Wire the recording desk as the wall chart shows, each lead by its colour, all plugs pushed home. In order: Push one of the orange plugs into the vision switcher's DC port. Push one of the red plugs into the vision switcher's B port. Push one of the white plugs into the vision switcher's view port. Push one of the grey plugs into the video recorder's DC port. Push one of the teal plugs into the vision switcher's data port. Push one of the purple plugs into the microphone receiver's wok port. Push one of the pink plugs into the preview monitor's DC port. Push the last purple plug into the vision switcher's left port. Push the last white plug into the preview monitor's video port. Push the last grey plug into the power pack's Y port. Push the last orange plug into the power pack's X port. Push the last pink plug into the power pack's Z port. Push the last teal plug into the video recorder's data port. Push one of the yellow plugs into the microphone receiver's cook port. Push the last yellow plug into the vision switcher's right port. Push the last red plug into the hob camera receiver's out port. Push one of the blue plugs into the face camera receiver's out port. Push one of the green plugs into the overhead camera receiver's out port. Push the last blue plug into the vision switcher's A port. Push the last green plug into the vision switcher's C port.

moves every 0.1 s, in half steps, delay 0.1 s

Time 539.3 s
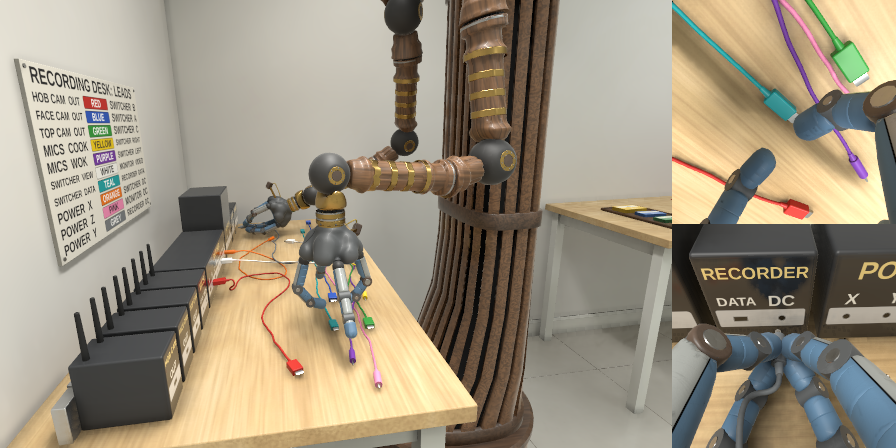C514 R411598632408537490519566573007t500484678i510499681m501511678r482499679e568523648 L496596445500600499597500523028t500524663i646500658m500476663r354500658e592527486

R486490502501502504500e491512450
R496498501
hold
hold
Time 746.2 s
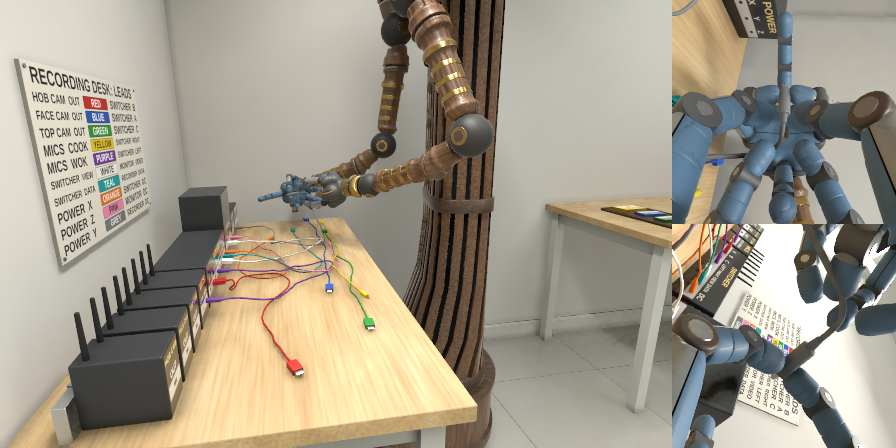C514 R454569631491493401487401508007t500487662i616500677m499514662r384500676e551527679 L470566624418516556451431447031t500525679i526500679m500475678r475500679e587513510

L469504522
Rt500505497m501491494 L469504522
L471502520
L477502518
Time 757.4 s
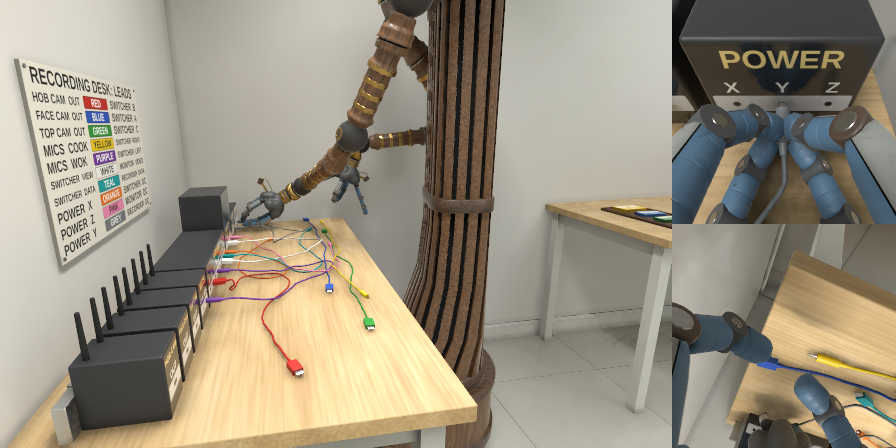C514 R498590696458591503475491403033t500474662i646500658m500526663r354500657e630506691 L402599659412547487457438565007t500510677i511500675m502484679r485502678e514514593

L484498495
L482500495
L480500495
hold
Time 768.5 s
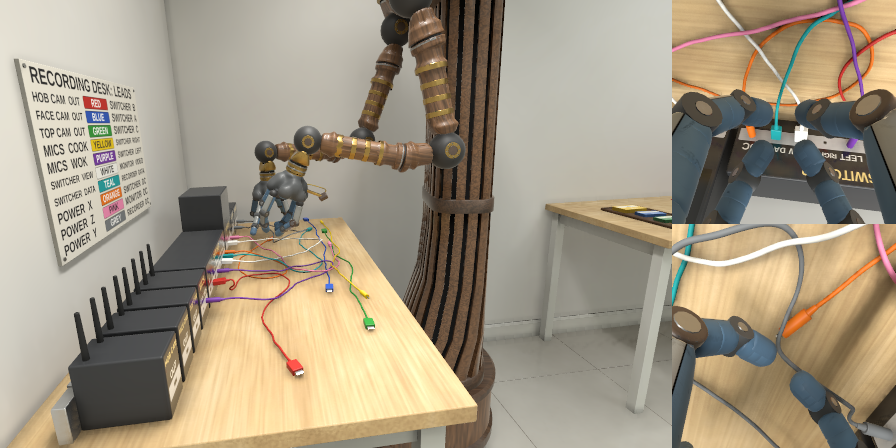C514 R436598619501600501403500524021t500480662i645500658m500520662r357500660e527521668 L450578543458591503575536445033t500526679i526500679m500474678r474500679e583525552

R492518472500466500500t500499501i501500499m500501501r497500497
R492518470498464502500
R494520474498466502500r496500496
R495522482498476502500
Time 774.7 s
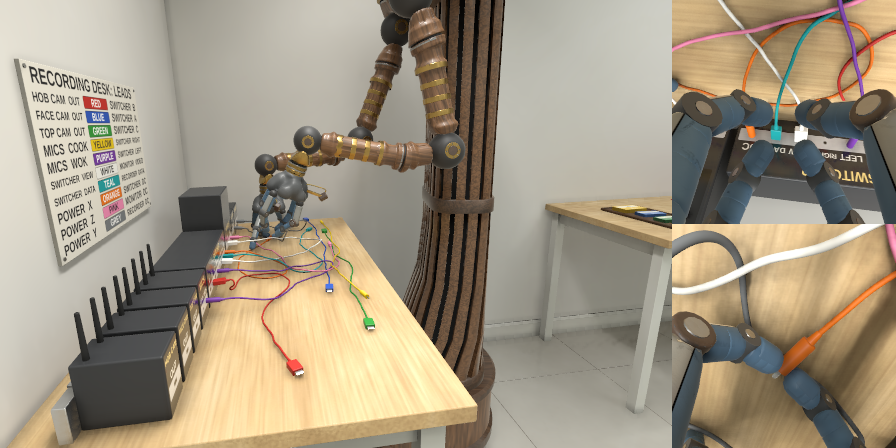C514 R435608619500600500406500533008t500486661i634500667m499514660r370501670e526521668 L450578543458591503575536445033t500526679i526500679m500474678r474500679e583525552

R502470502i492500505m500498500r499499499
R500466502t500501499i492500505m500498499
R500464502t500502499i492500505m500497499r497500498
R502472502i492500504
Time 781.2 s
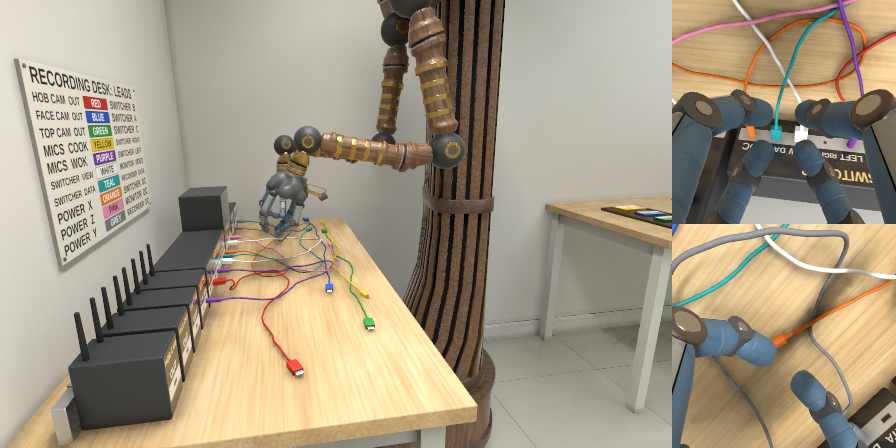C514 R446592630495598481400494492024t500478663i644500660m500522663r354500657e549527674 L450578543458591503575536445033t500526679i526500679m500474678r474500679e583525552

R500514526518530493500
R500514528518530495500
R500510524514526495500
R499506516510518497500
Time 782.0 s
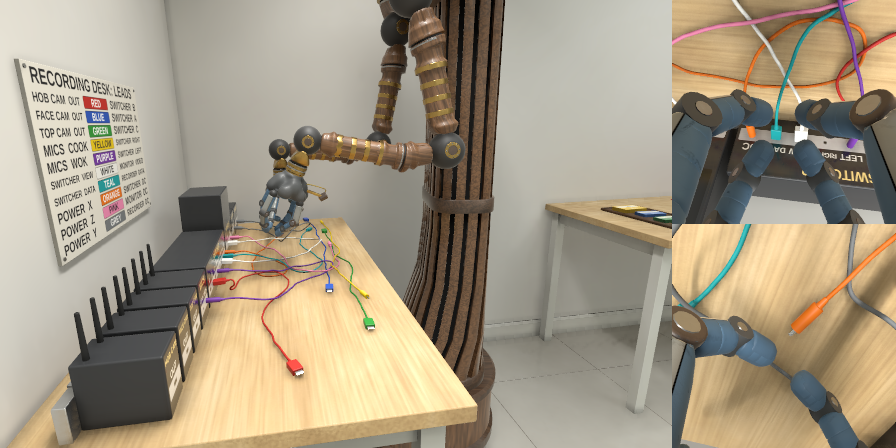C514 R446597638500600500403500524024t500478663i644500660m500522663r354500657e545526672 L450578543458591503575536445033t500526679i526500679m500474678r474500679e583525552

R495528488
R493540484500494500500
R491544483500494500500
R495538488500496500500
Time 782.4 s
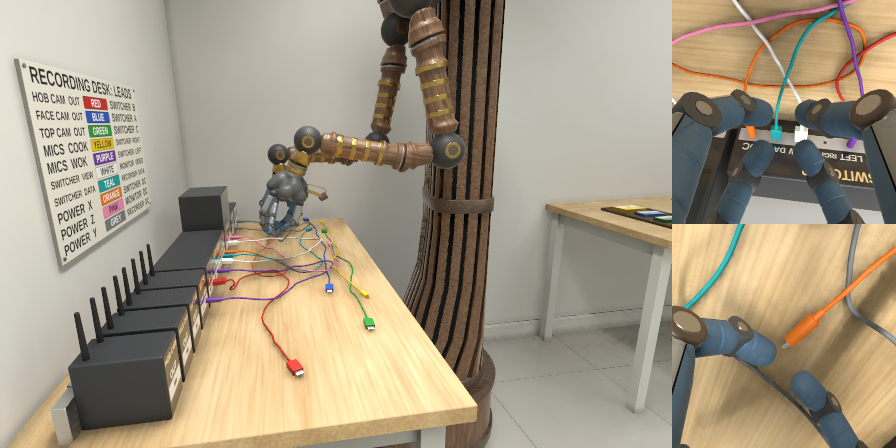C514 R444602636500600500402500521024t500478663i644500660m500522663r354500657e542526671 L450578543458591503575536445033t500526679i526500679m500474678r474500679e583525552

R500528498
R502520502
R502514502
R502508502
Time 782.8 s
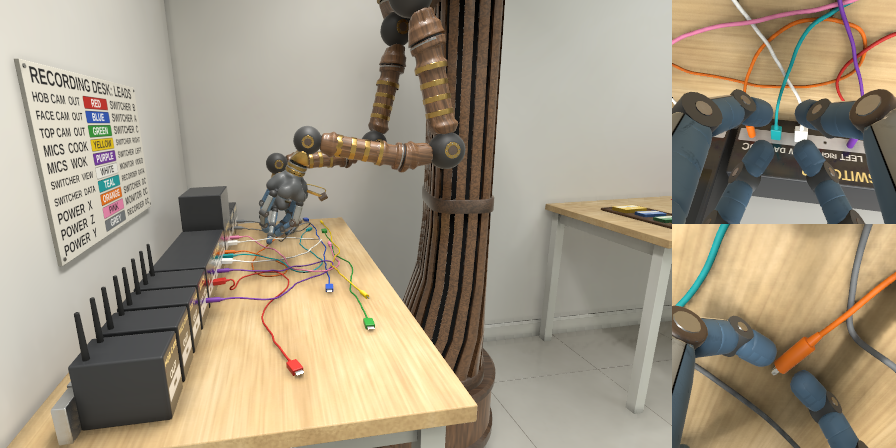C514 R443610635500600500402500520024t500478663i644500660m500522663r354500657e540525670 L450578543458591503575536445033t500526679i526500679m500474678r474500679e583525552

Ri504500496
Ri505500495
Rt500502501i503500497m500498501
Rt500504501m500496501
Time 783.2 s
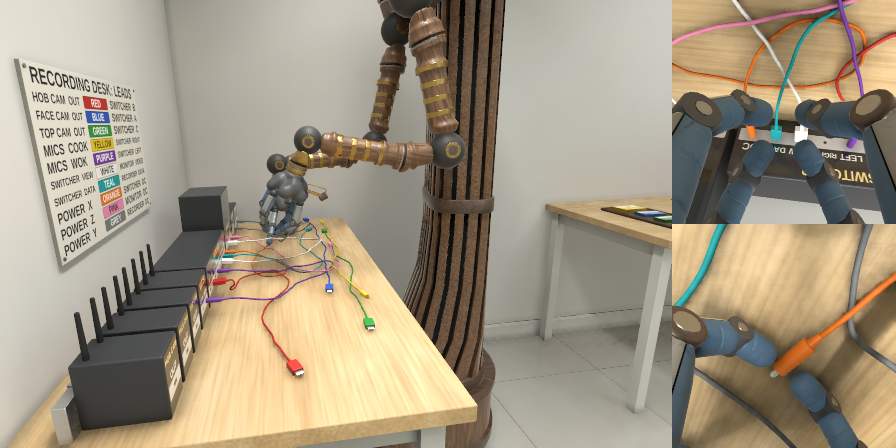C514 R443610634500600500402500520023t500479662i644500660m500521662r354500657e540525670 L450578543458591503575537445033t500526679i526500679m500474678r474500679e583525552

Rt500504501i502500498
Rt500504501m500496501
Rt500504500m500496500
Rt500504500m500496500
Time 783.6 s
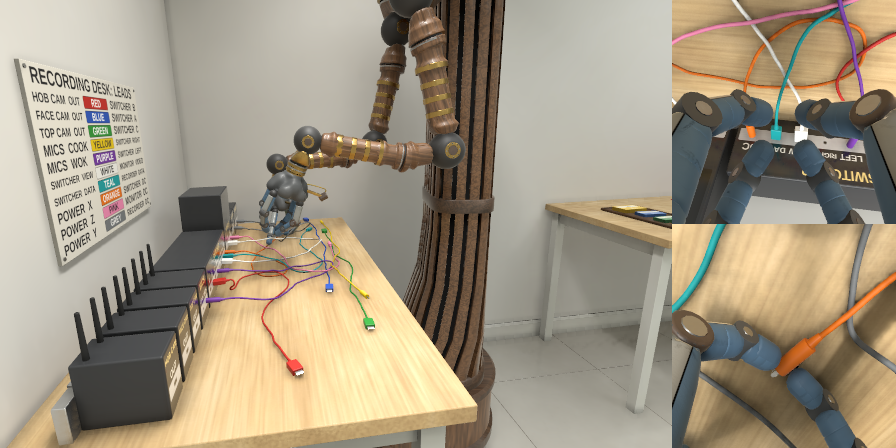C514 R443610634500600500402500520012t500484662i644500660m500516662r354500657e540525670 L450578543458591503575536445033t500526679i526500679m500474678r474500679e583525552

Rt500502501m500499501
Rt500501499i502500498m500498498r501500501
Rt500503497i498500501m500494496r506500505
Rt500504497i493500505m500493495r508500506
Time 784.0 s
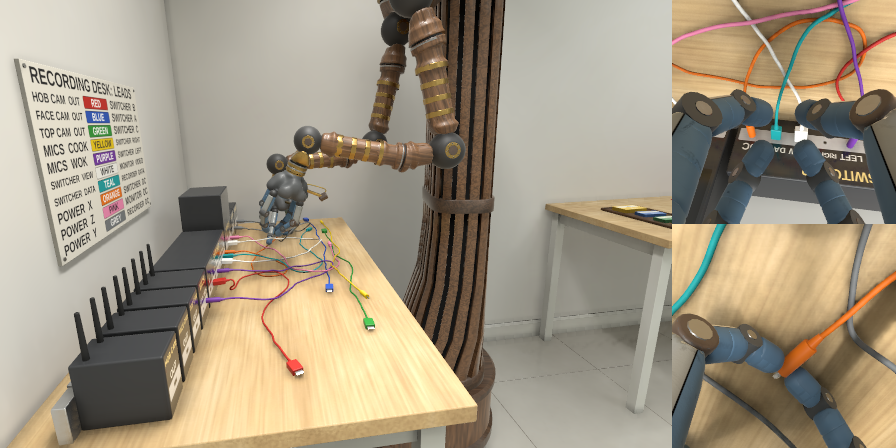C514 R443610634500600500402500520009t500486662i644500660m500515662r355500658e540525670 L450578543458591503575536445033t500526679i526500679m500474678r474500679e583525552

Ri491500508r508500506
Ri490500508r508500506
Ri490500508r508500506
Ri491500507
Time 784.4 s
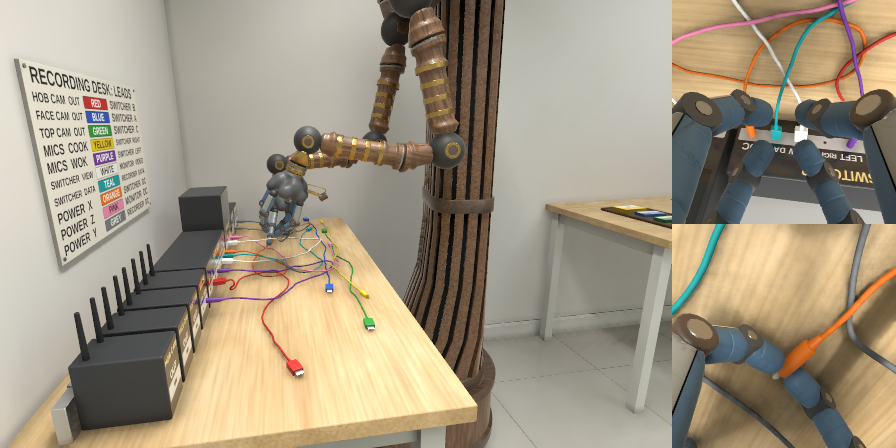C514 R443610634500600499402500520008t500487662i641500662m500514661r360500662e540525670 L450578543458591503575536445033t500526679i526500679m500474678r474500679e583525552

Ri490500508r508500506
Ri489500508
hold
R504500504
R504492504i492500506r508500506
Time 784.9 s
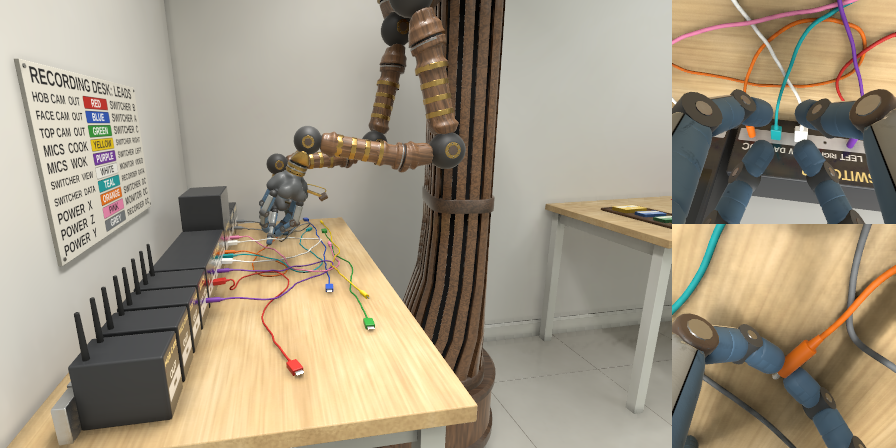C514 R443610634500600499402500520008t500487662i640500663m500514661r362500664e540525670 L450578543458591503575536445033t500526679i526500679m500474678r474500679e583525552

R505488510i492500506r508500505
R505486516i492500506r508500505
R506484524i492500506r508500505
R506484530r508500505
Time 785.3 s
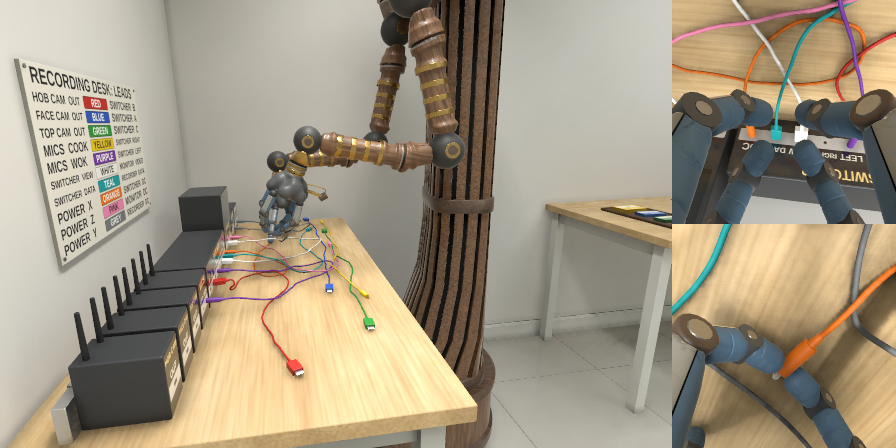C514 R444607637500600500402500520008t500487662i631500670m500514661r373500671e542526671 L450578543458591503575536445033t500526679i526500679m500474678r474500679e583525552

R505486540i498500501r509500505
R505486548
R508486556i499500500r505500502
R508490560i496500502r504500502
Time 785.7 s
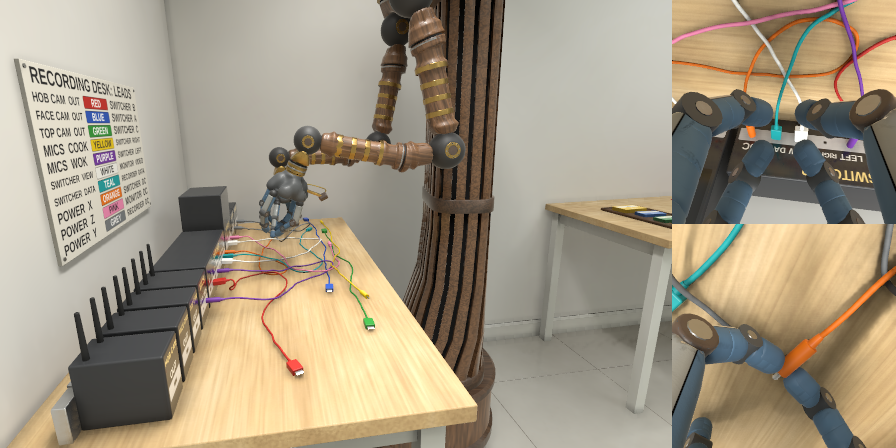C514 R445604645500600500402500520008t500487662i629500671m500514661r381500676e545526673 L450578543458591503575536445033t500526679i526500679m500474678r474500679e583525552

R508492560i495500503
R508494558i494500503
R508496556
R507498550
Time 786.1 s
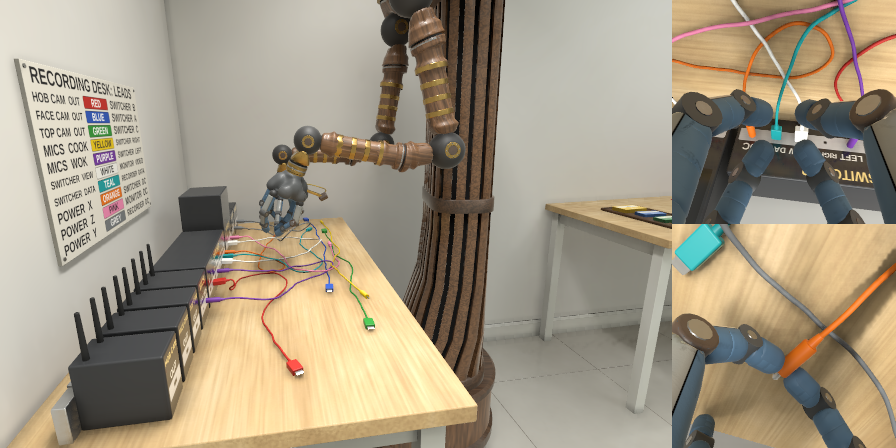C514 R446603660500600500402500520008t500487662i623500674m500514661r384500677e549527676 L450578544458591503575536445033t500526679i526500679m500474678r474500679e583525552

R505496544i495500502
R504496534
R503498520i495500502
hold
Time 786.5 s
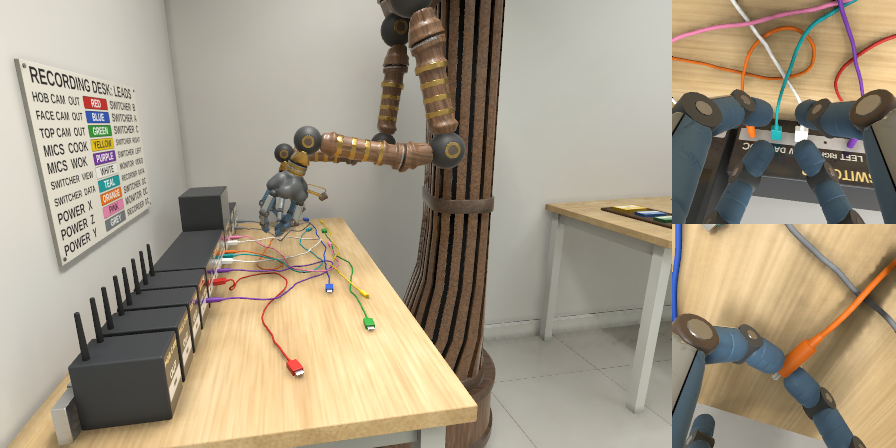C514 R447602667500600500402500520008t500487662i619500676m500514661r384500677e550527676 L450578544458591503575536445033t500526679i526500679m500474678r474500679e583525552

R502500500502500500500
hold
hold
hold
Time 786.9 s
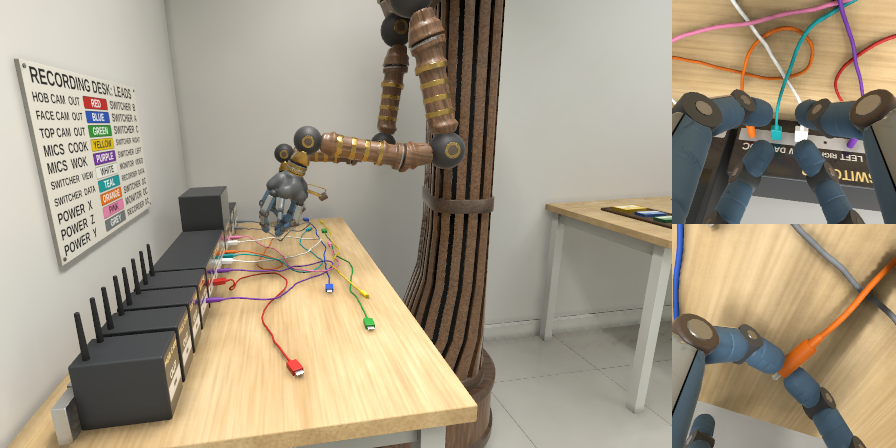C514 R447602667500600501402500520008t500487662i617500676m500514661r384500677e550527676 L450578544458591503575536445033t500526679i526500679m500474678r474500679e583525552

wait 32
R504490496499494508500t500505497m500492496 Li499500500
R507480491499486514500m500491495 Lt500497499i494500498m500504499r505500498
R509472485499480520500t500506496m500491494 Lt500499500i499500500m500501500r501500500
R509466481500476524500 Lt500498499i496500498m500503499r503500499
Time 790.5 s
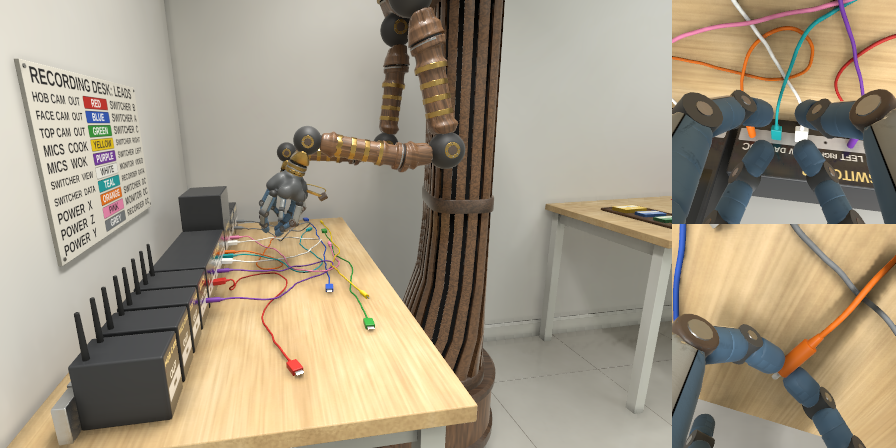C514 R447600666493600500401493513007t500487662i617500676m500513662r384500677e557528677 L450578544458591503575536445030t500525678i524500678m500475678r476500678e583525552

R509466481500474526500i499500501m500491494 Lt500501501i502500501m500499501r498500501
R509468481498474528500
R509470481496474528500
R509470483494474526500 Li501500500
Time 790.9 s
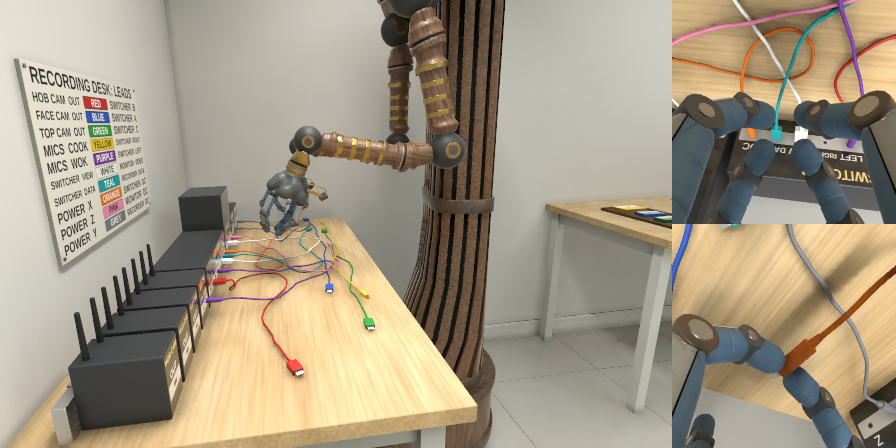C514 R448593662477597497403477496007t500487662i616500677m500513662r384500677e568528679 L450578543458591503575536445031t500525679i524500679m500475679r476500678e583525552

R509470483494474526500
R509472483492474527500
R509474483490474525500
R507474483488474525500
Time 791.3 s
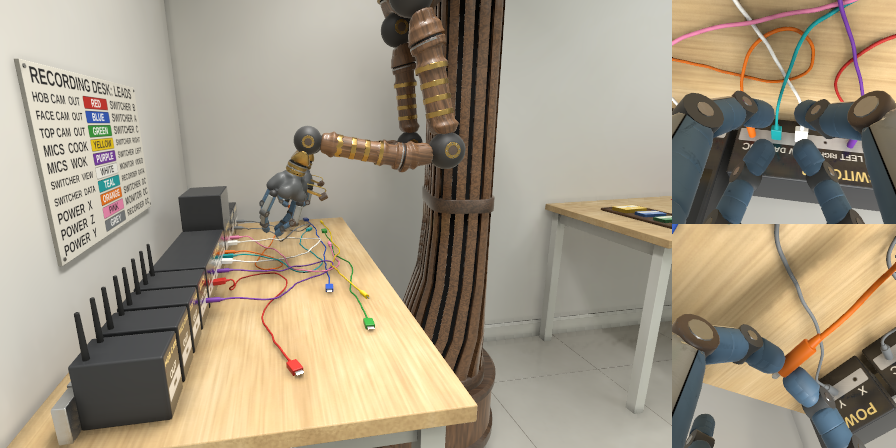C514 R449587657460591486412458479007t500487662i616500677m500513662r384500677e581527681 L450578544458591503575536445031t500526679i525500679m500475679r475500679e583525552

R507476483488474525500
R509478483486474525500
R509480483484474523500
R509480483484474523500
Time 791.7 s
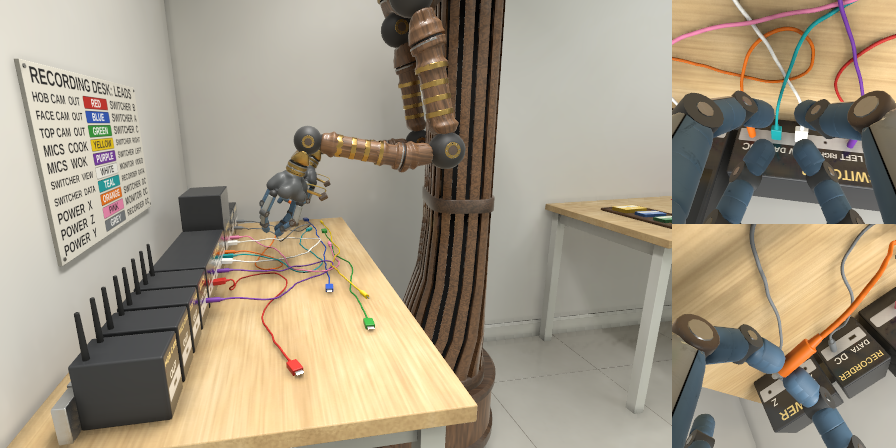C514 R450581653449580469427441467007t500487662i616500677m500513662r384500677e590525683 L450578544458591503575536445031t500526679i525500679m500475679r475500679e583525552

R507482483484474523500
R507484483481474521500
R507484483479474519500
R507484483479474517500
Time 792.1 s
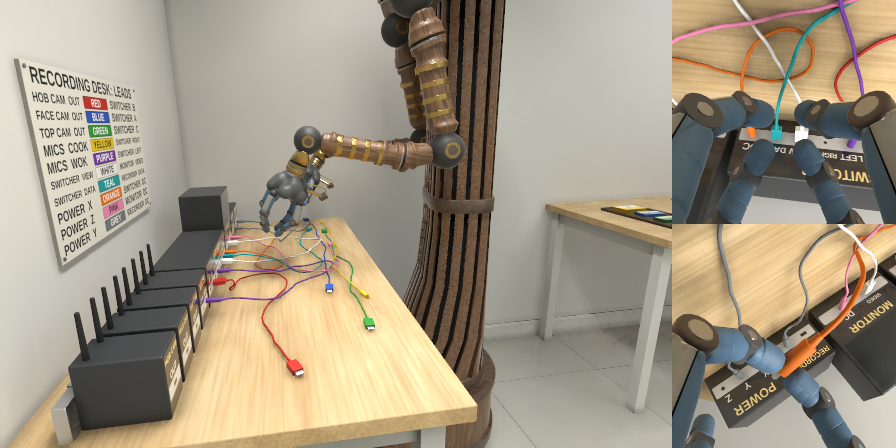C514 R451576648445564447447424462007t500487662i616500677m500513662r384500677e594524687 L450578544458591503575536445031t500526679i525500679m500475679r475500679e583525552

R505486484477474518500
R505486482477474518500
R505488482477474516500
R505490482475474514500
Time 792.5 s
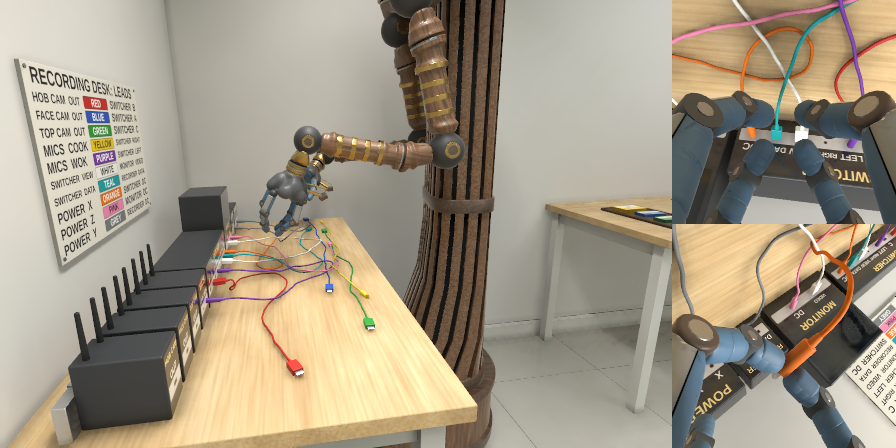C514 R452573644449550430463414466007t500487662i616500677m500513662r384500677e591524688 L450578544458591503575536445031t500526679i525500679m500475679r475500679e583525552

R505492482475474512500
R505492482475474512500 L502498502
R503492482475474510500 L503498514494506500500
R505494482474474508500 L502496526486514501500
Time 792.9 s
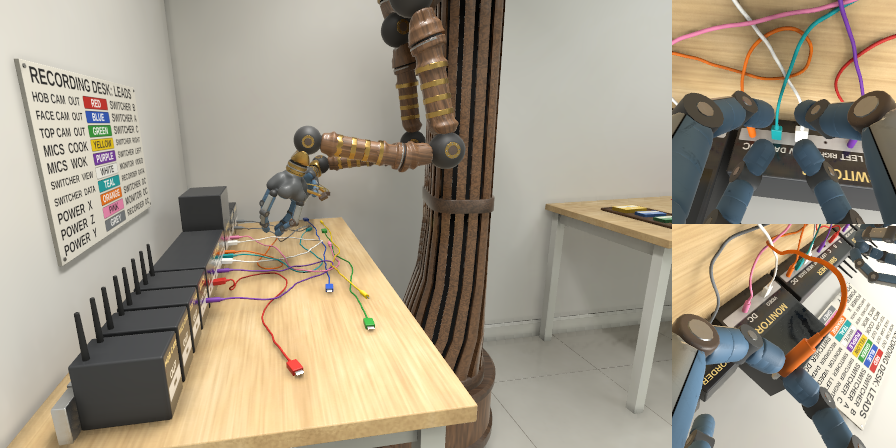C514 R453571639460530414477405477007t500487662i616500677m500513662r384500677e582526687 L450578544458591503575536445031t500526679i525500679m500475679r475500679e583525552

R505496480472474506500 L503494538478520501500
R503498480472474506500 L503492548474524502500
R503498480474474504500 L503490550474526504500
R505498480474474502500 L505488550474526504500
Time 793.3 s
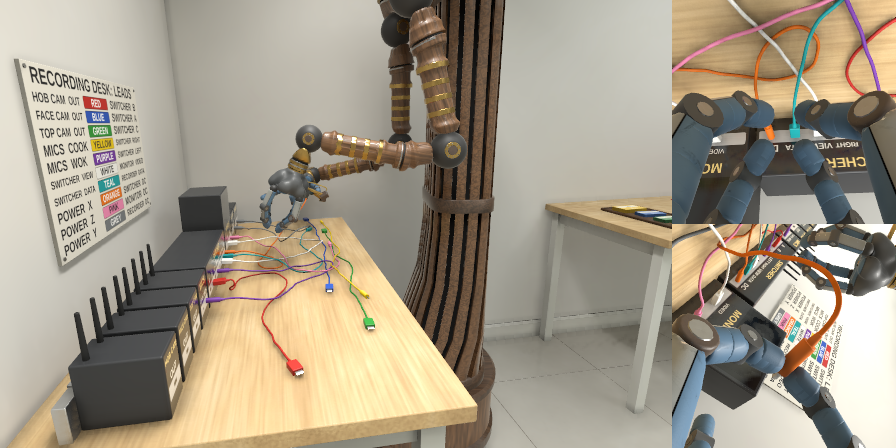C514 R454569634476509403486401494007t500487662i616500677m500513662r384500677e567528683 L450577551457590495566528430031t500526679i525500679m500475679r475500679e584524551

R503500484480478501500 L507486548472526506500
R503500488486486501500 L505486548472526508500
R504500494494492500500 L507486546473526510500
L509486545475526510500
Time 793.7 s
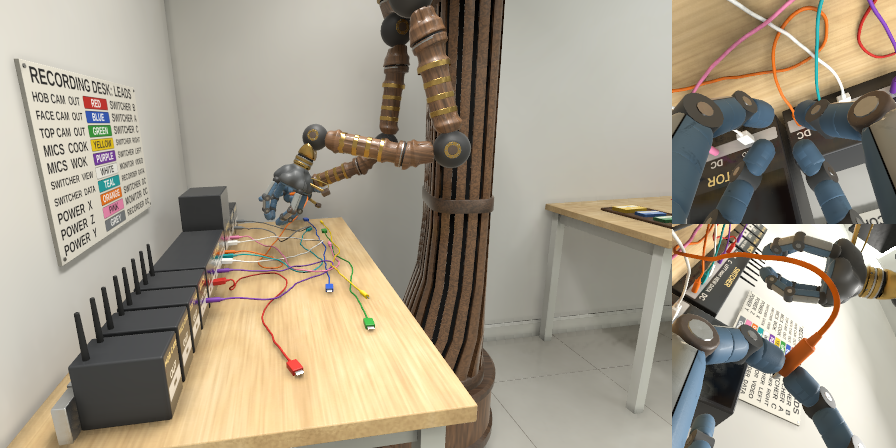C514 R455569631492492401487401509007t500487662i616500677m500513662r384500677e552527680 L451574563451586485547512413031t500526679i525500679m500475679r475500679e587523547

R502498500 L511486543475524510500
L511488539473524512500
L511490537473524514500
L510492535475522516500
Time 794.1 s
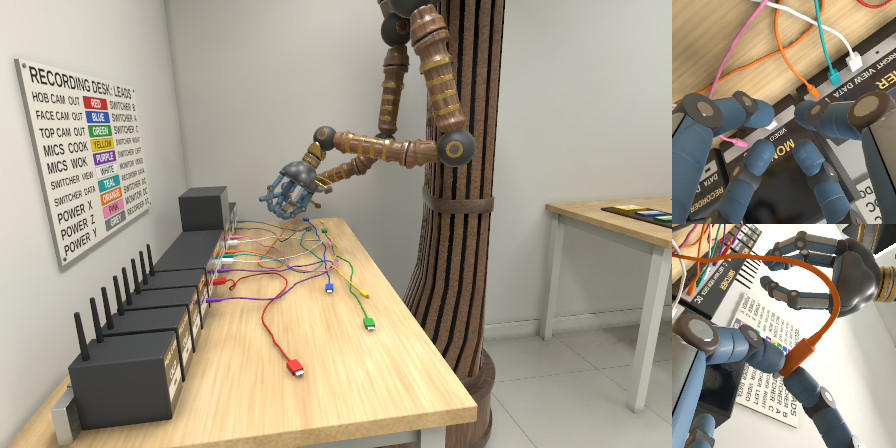C514 R455568631492493401487401508007t500487662i616500677m500513662r384500677e552527680 L452571570442579479531498405031t500526679i525500679m500475679r475500679e589522544

L510496529475522518500
L512502525475522518500
L513506521475522520500
L511508517475522522500
